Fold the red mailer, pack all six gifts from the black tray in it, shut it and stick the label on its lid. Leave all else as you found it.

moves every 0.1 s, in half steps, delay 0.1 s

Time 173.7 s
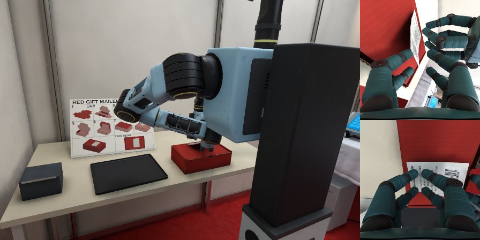C517 R526596493500600500543500410004t519490631i519510631m481510631r481489632e601528496 L534592472503547588502412547022t518519631i519481632m481481631r481519631e459545425

L502500498
L502500498500502500500i500501499
L500502494500510500500
L498502490500520500500
R502504496 L496508490500518500500
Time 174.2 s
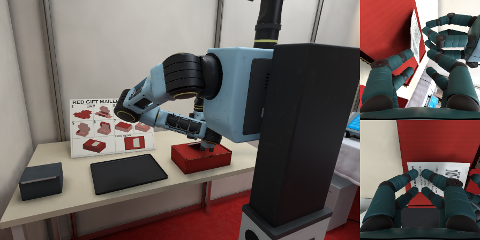C517 R526596493500600500543500410004t519490631i519510631m481510631r481489632e601528496 L534592472505547588502412547022t518519631i519481631m481481631r481519631e459544424

R502508492 L498516492500512500500
R504512490 L500522496i500499500
R504516490 L500524498
R506526490
R506538490
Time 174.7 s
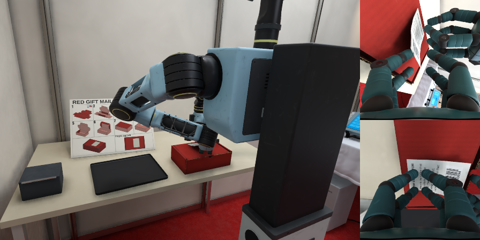C517 R526598492500600500543500410004t519490631i519510631m481510631r481489632e602529496 L534595471512547587506412547022t518519631i519481631m481481631r481519631e456543423

R504542492 Li500499501
R502542494
R502534496
R502526498 L502500498i500501500
Ri500501501m500501501
